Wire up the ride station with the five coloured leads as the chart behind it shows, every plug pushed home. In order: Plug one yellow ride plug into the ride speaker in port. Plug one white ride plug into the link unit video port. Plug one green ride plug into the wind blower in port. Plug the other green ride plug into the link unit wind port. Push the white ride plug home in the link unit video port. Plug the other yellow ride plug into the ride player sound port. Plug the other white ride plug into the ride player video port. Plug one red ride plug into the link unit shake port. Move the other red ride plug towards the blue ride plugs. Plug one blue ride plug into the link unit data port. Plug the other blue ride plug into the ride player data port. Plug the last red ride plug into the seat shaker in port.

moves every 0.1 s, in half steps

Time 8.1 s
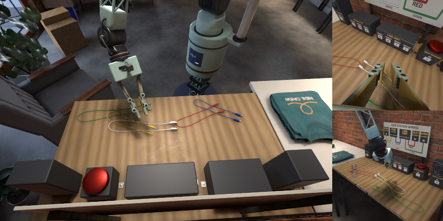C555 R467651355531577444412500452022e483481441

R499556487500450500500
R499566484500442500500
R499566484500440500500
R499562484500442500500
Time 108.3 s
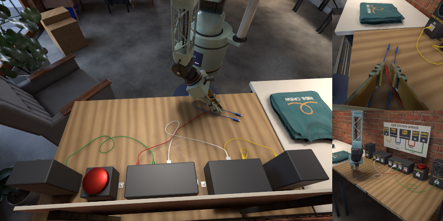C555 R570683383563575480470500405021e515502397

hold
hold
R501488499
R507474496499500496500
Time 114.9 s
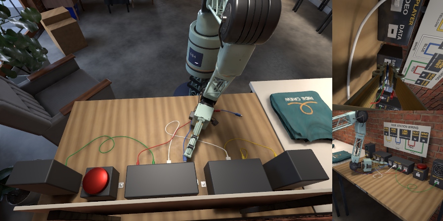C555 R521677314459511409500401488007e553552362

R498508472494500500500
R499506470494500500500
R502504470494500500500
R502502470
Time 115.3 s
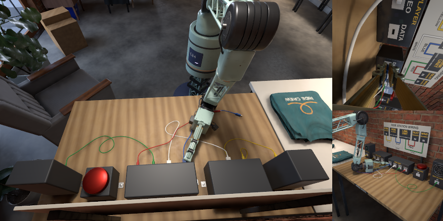C555 R521678310458507410501400492007e554557361

R501500472
hold
hold
R500498492
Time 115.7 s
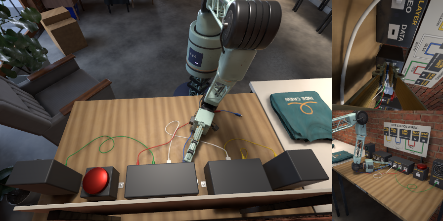C555 R521678310458508410500400492007e555556361

R500498503
hold
R501498504
hold
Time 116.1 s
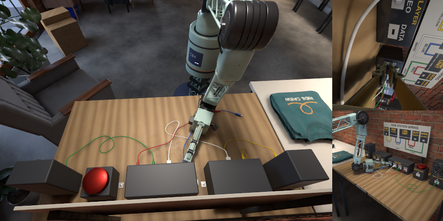C555 R521678310459508409500400492007e553556361

hold
R501498501500500500513
R503500500
hold
hold
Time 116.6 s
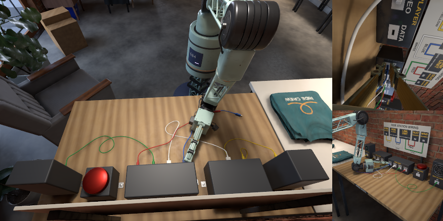C555 R521678310459508409500400492020e554556361

hold
hold
hold
R507498502504500502500
R515494505508500500500
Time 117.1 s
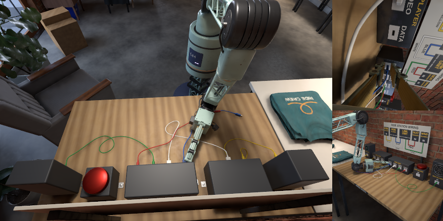C555 R522678310459509409501401490021e554555361

R527480513514500495500
R532470522517500486500
R532460530515496475500
R526460533513490465500
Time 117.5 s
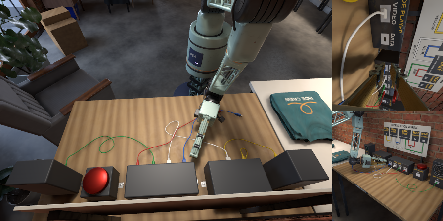C555 R528671315463523410489403480021e559539366

R520468536508482456500
R522478537505476451500
R529490542505472448500
R543490550507468449500
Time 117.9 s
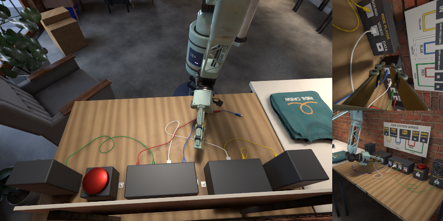C555 R534667323486535408460412473021e544523375

R561496564510468449500
R575500575512466449500
R586502581517466451500
R589506584519464451500
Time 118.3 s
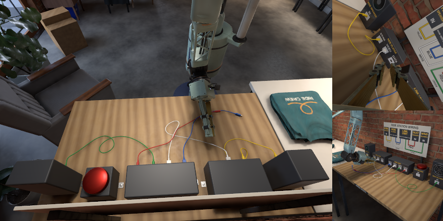C555 R550667339517544412441433456021e528517382

R594504587521462452500
R590506588525462454500
R593504588529462455500
R591504590531460457500
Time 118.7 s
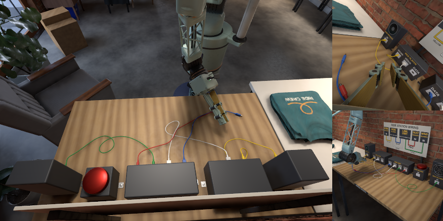C555 R569668357549548427436462433021e516514388

R592508587531462460500
R585514582532464464500
R579524577529466469500
R565530565525472476500
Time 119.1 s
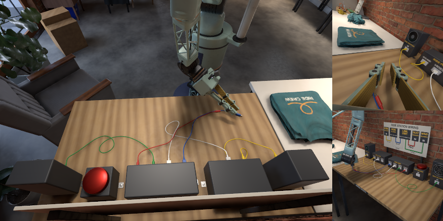C555 R586671374572546449447490416021e512517388

R548528548519480485500
R532518530513486490500
R515510516
hold
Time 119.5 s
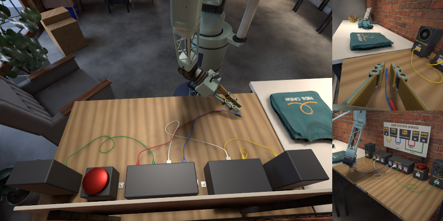C555 R591675379578545458453500412021e512523384

hold
hold
R504510496500498500500
R510522493
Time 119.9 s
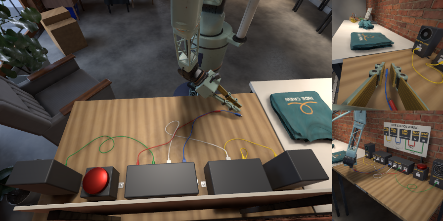C555 R592676379579545459454500411021e512523384

R511538492500498500500
R510544493
R504536496
R501522499500500500500
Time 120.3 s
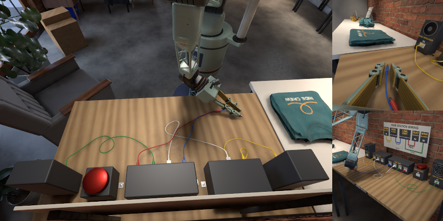C555 R594683378580545460455500411021e514532379

hold
R499504499
R500500500501500501479
hold
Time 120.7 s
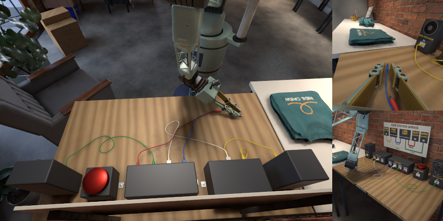C555 R594684378580545460455500411017e513533378

hold
hold
hold
hold
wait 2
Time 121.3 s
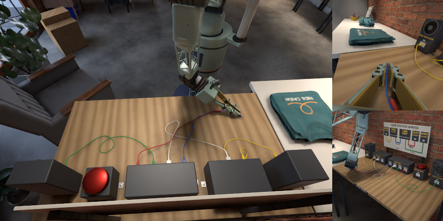C555 R594684378579546460455500411007e514533379

R501490501
R501474501501502499500
R501450501510508496500
R500430500519514490500
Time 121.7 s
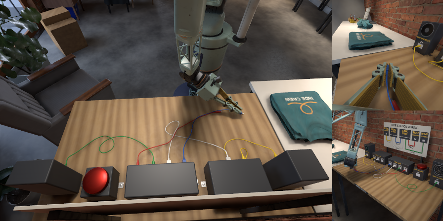C555 R594677378579546459451505413007e515527381

R499416496530522482500
R492416489539528477500
R479428473540532473500
R463446455537534470500
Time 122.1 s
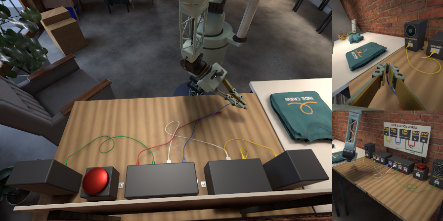C555 R591661374576546455437536431007e519507391

R448464439535534467500
R436476428532534464500
R431490422531536462500
R430504421529538464500
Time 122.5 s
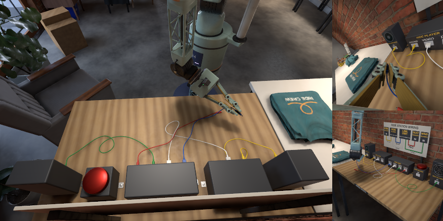C555 R578657359576539448438567459007e512505396

R428512422526540464500
R427518421525540462500
R427522421522540459500
R427522421521540458500
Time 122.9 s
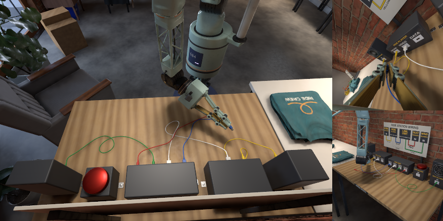C555 R563660342571530436453588489007e502515393

R427520421516542457500
R428520422515542455500
R432528424512540458500
R438536429508538462500
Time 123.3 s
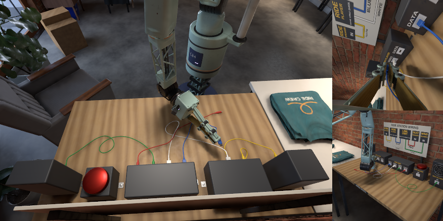C555 R548665326561518422482598509007e496530389

R453548440506532469500
R470556454503526477500
R484550469502518487500
R492538480500512494500
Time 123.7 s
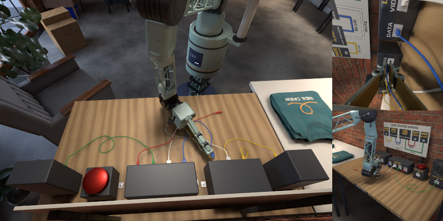C555 R542675317551511415499599512007e495546382

R499520493501506499500
R501510499
hold
hold
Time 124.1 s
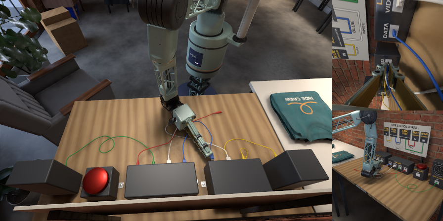C555 R542676316550512414499599513007e496549380

R503504492500500500500
R506506480497502500500
R506508472494502500500
R502506470492502500500
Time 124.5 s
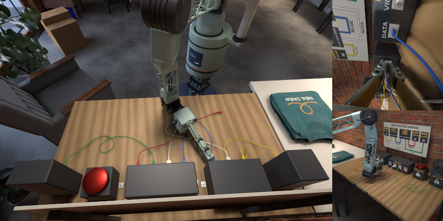C555 R543678312550509414499599510007e498551379

R499502470
R501502469
R501500472
R500500477
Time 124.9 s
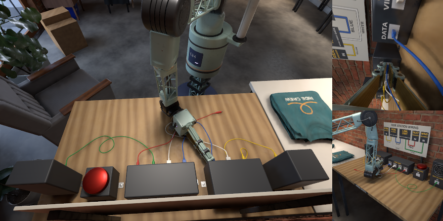C555 R543678311551508415499600509007e498553378

hold
hold
R500500492
R499500501
R498500504
